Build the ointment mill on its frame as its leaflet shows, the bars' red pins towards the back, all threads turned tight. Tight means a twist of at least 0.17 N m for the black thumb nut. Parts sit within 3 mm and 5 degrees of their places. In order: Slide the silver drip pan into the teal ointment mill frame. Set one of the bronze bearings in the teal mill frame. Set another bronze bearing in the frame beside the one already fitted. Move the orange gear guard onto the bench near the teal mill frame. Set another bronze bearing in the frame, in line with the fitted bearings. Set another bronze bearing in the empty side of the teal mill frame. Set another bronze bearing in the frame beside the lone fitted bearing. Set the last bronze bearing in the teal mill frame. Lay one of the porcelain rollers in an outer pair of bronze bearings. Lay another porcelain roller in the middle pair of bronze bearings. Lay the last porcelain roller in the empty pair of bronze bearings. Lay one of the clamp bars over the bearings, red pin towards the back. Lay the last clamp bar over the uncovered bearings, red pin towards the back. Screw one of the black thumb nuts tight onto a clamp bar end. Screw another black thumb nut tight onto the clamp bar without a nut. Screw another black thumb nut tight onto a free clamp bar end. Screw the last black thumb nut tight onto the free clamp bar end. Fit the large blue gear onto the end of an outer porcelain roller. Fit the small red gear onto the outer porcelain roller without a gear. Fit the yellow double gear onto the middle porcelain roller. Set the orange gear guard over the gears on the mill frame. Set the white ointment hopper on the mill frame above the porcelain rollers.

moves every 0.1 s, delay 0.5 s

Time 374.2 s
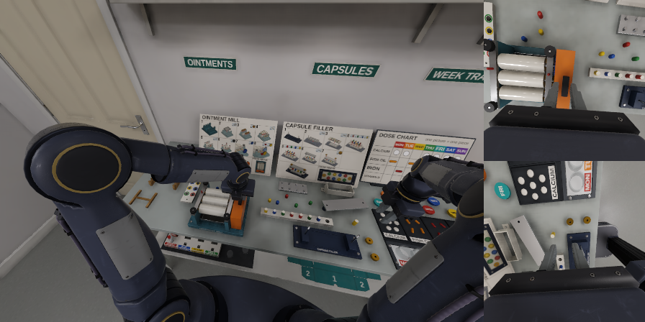C544 R625639323499600500482499402038e580542270 L499641344504597523599500485023e449538289

R499517553 L437498496495472499500
R500518551 L439497497495473498500
R500522546 L436497497496472497500
R499524536 L438498497496473497500
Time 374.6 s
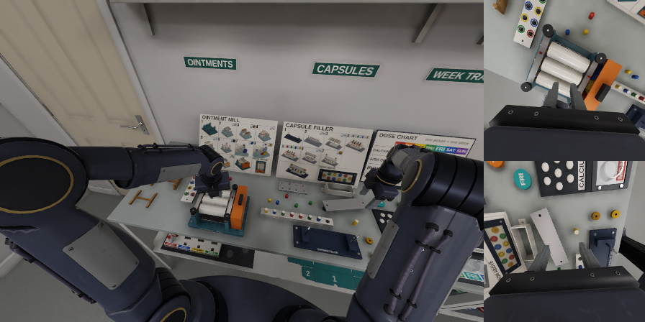C544 R625646345499600499482499402058e581552288 L473638343496599517597500523023e439537280

R500524521 L441498497496473497500
R500522508 L445498497497475497500
R501513500 L459498498499482498500
L474499498499489499500
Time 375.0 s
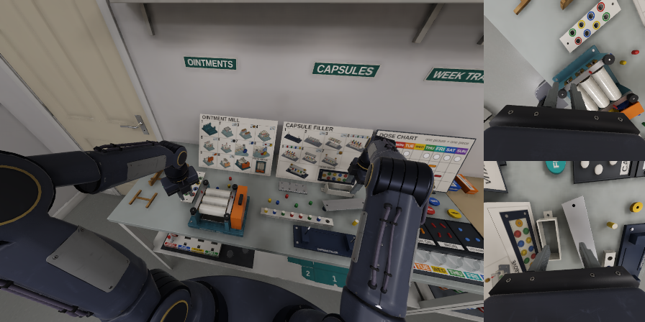C544 R625654368500600499482499402058e583569305 L445637342495600507578500562023e432538273

L488499499499494500500
L497499500500498500500
R500499499
hold
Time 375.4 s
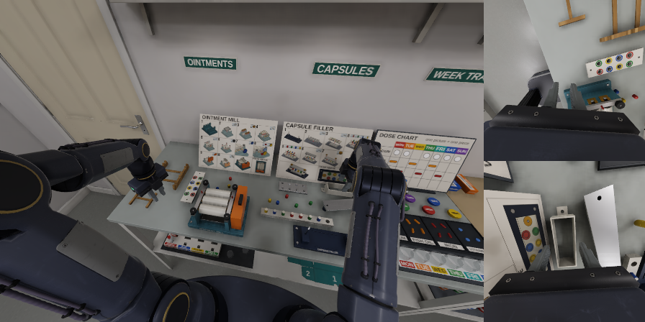C544 R624665376500600499482499402058e585583312 L420636341499600501549500587023e430538272

hold
hold
hold
R501499499 L501500498
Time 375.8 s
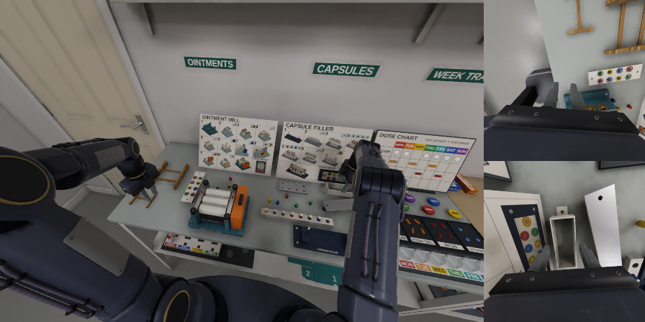C544 R625665376500600500482500402058e585583312 L416636341500600500542500591023e430539274

hold
L501500499
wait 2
R499503498 L500499499
R498508497
R498512498
R498514499
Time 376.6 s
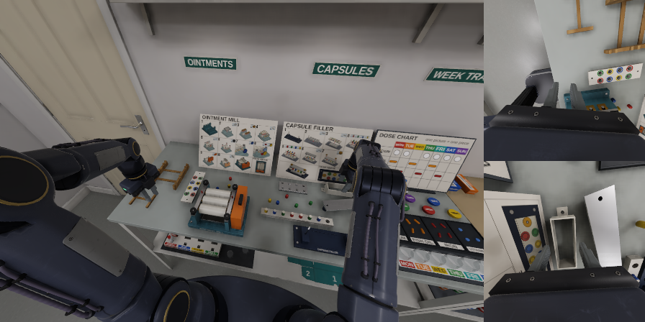C544 R625665376500600500482500402058e585583312 L416637341500600500543500590023e430539274

R499511499
R500507499
hold
hold
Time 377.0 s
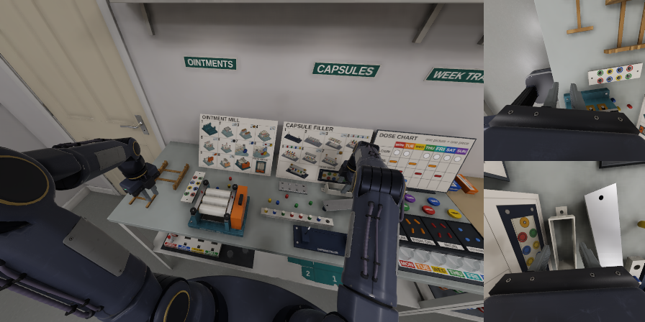C544 R624668376500600500482500402058e585584313 L416637341500600500543500590023e430539274

R500499499500500500460
R500499498500500500460
R500499498500500500460
R500499499
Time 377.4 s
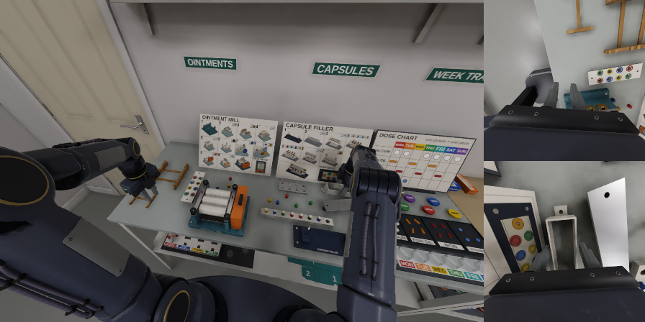C544 R624672376500600500482500402058e585585313 L416637341500600500543500590023e430539274

R500499499500500500460
R500499499500500500490
R500499499500500500490
R500499499501500500490
hold
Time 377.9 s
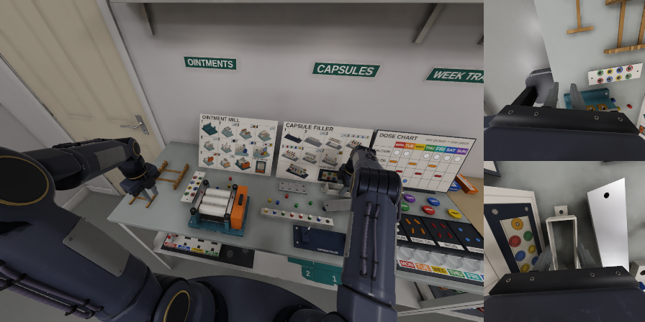C544 R624672375500600500482500402047e585585313 L416637341500600500543500590023e430539274

hold
hold
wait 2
R500490499
R499479499
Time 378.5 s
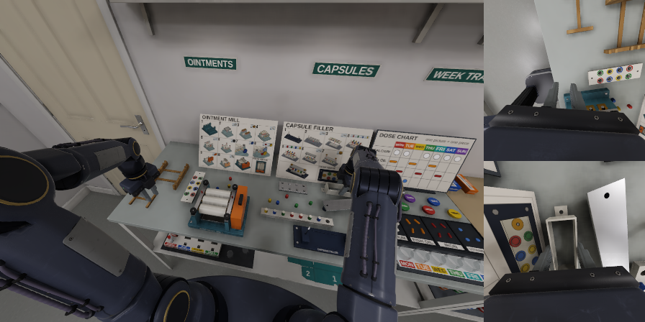C544 R624672375500600500482500402047e585585313 L416637341500600500543500590023e430539274

R497463499500499499500
R493452498499496500500
R480455495499488500500
R466466493500479500500
R451477492500471500500
R442485490500465500500
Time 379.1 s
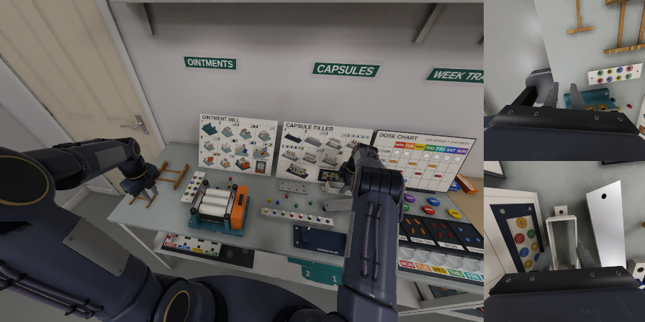C544 R624667376500600501482501402047e585583312 L416637341500600500543500590023e430539274

R437489490500462500500
R437489489499462500500
R439489489499463500500e478482486
R437489490500462500500e479483486
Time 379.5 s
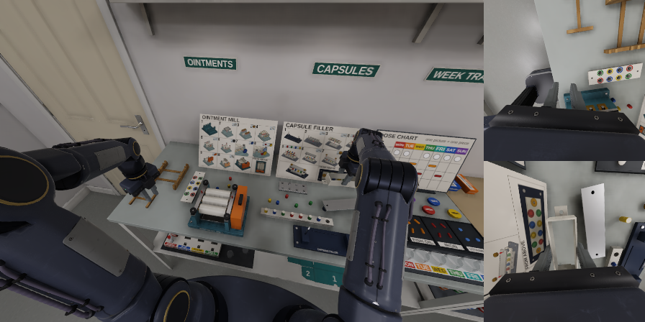C544 R613648374500600500505500400047e577567305 L416637341500600500543500590023e430539274

R439489490500463500500e483487488
R438489489499462501500e484490490
R438489489499462501500
R438489490500463500500
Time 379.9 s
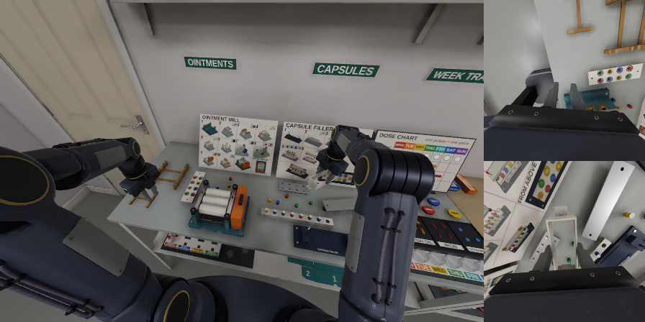C544 R590644370501600500552500415047e569558299 L416637341500600500543500590023e430539274

R438489490500463500500
R437489489500462500500
R438490489500462501500
R440492490500463501500
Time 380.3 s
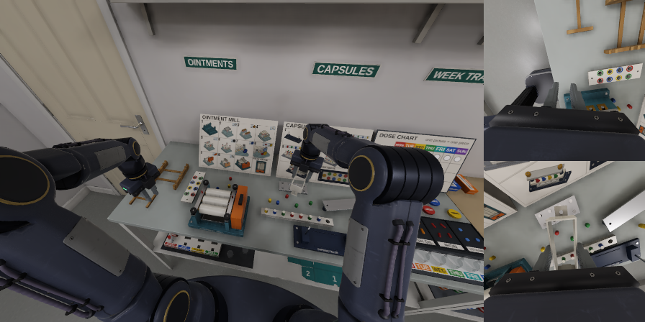C544 R562639366500600500591500458047e561551293 L416637341500600500543500590023e430539274

R437495490500462500500
R439498490500463500500
R439499490500462501500
R440500489500462501500
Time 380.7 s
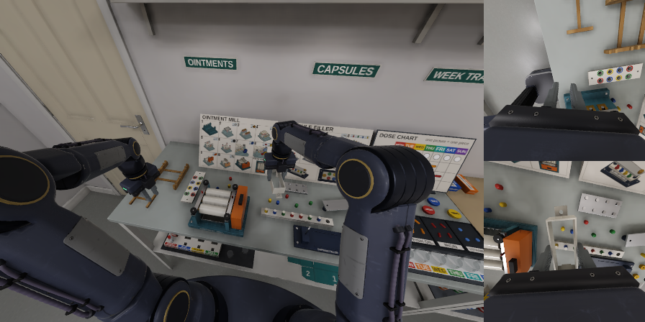C544 R531634361501600500598499522047e552549291 L416637341500600500543500590023e431539274

R440501490500463500500
R444504490500466500500
R463514493500477500500
R484521496500490501500
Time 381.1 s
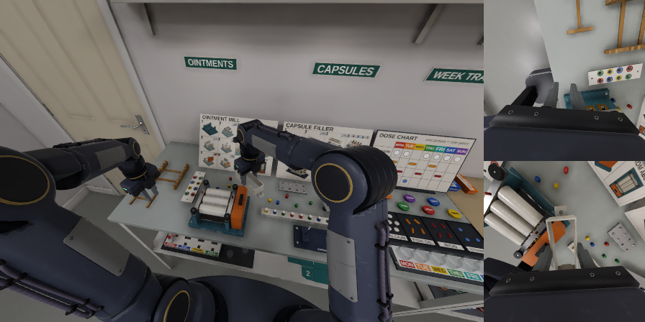C544 R506633358501600500574499567047e544552293 L416637341500600500543500590023e431539274

R497515498
R501505499
R501500499501500500500
R501499499
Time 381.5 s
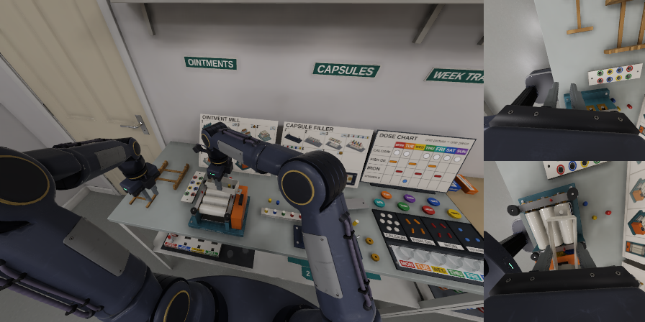C544 R478635353501600500523500597047e530561298 L417637341500600500543500590023e431539274

hold
hold
hold
hold
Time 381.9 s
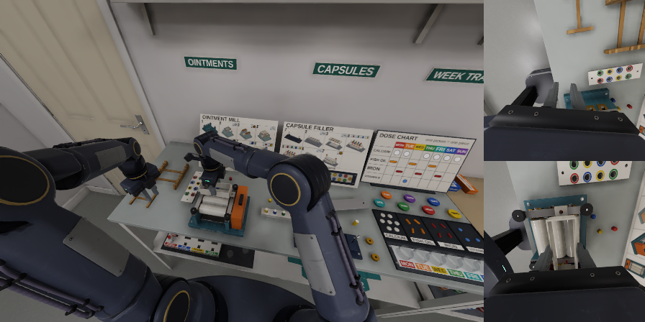C544 R475640353500600500518500598047e529562299 L417637341500600500543500590023e431539274

hold
R502499499
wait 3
R501500498
R500501498
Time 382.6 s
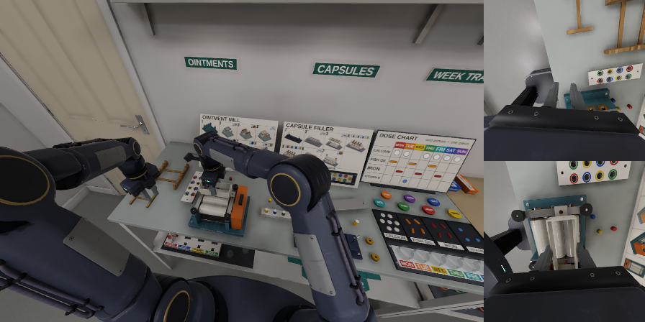C544 R476640353500600500518500598047e529562299 L417637341500600500543500590023e431539274

R500502499500500501500
R501503499
R501504499
R501504499
R501504499
R501504499
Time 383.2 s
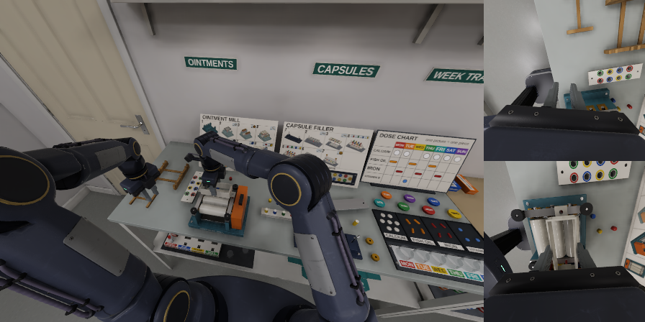C544 R476641353500600500518500598047e529562299 L417637341500600500543500590023e431539274

R501504498
R501504498
R501504499
R501504499
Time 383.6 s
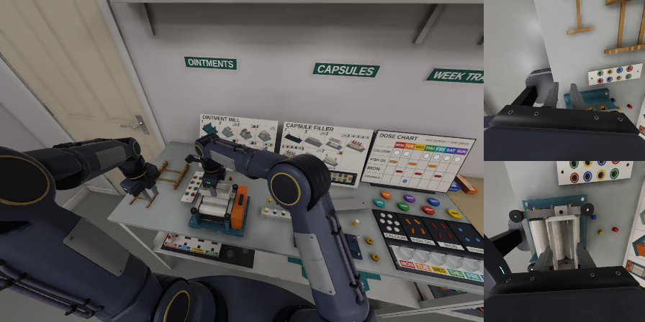C544 R476643353500600500518500598047e529562299 L417637341500600500543500590023e431539274

R501503499
hold
R501500498
hold
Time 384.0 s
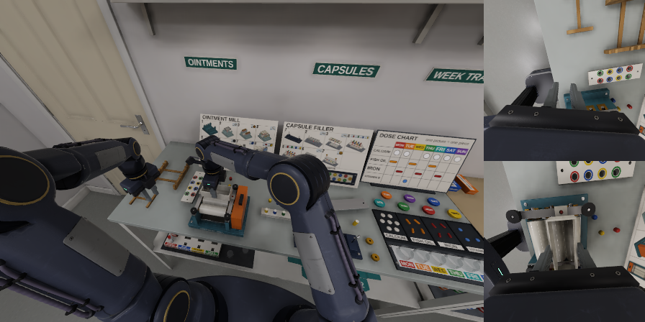C544 R476645353500600500518500598047e529563300 L417637341500600500543500590023e431539274

hold
R500500499499500500510
R500500499499500500509
hold
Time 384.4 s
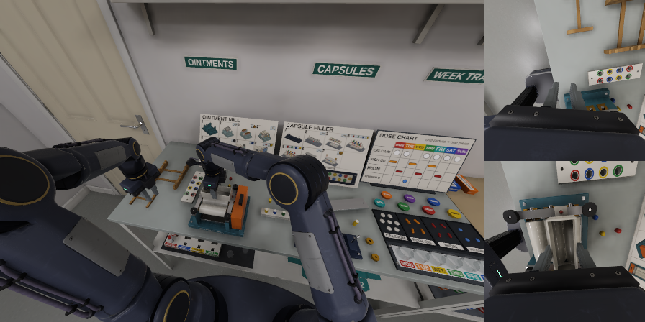C544 R476646353500600500518500598047e529564300 L417637341500600500543500590023e431539274

hold
hold
hold
hold
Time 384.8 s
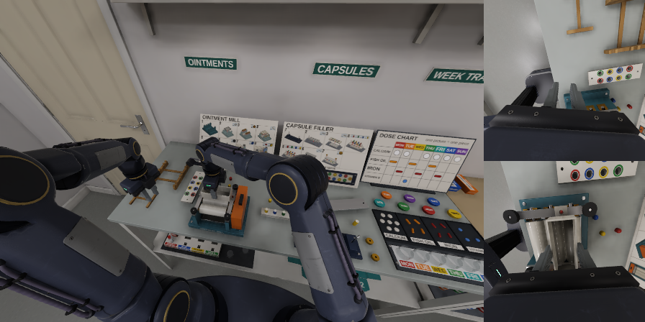C544 R476646353500600500518500598047e529564300 L417637341500600500543500590023e431539274

hold
R502490498501500501500
R505481498
R518479494501502500500
R535484490500505500500
R549490487500508500500
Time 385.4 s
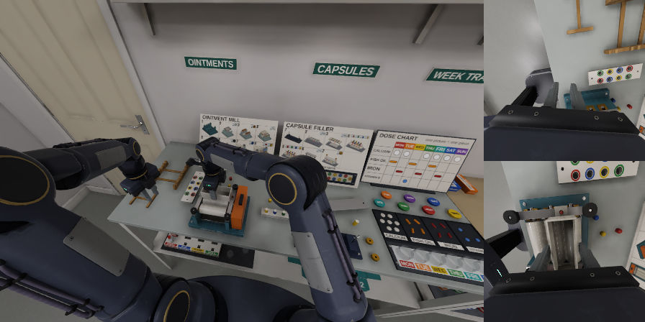C544 R475647353500600499518501598056e529564301 L417637341500600500543500590023e431539274

R556495485500509500500
R558498484500508500500
R558499484500508500500
R559498483500509500500
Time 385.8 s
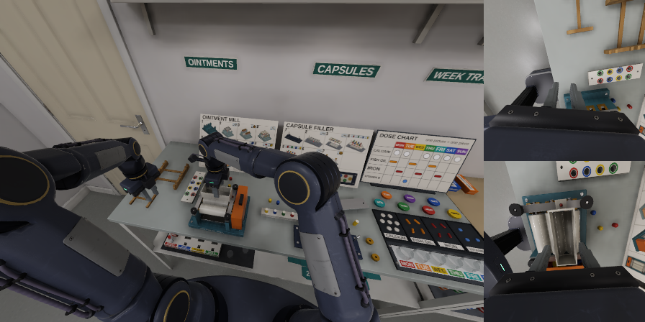C544 R481640352500600501520500598056e532560298 L417637341500600500543500590023e431539274

R559498483500509499500
R558498484499508499500
R557499484499508500500e526490476
R558499484500509500500
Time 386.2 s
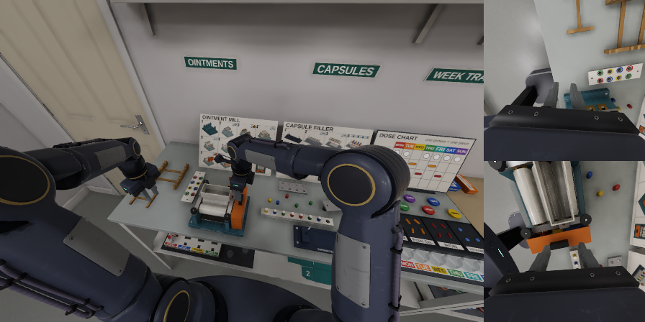C544 R505638346499600501532500595056e548549290 L416637341500600500543500590023e431539274

R557498484500509500500
R557498484500508500500
R558499484499508499500
R556499484499508499500
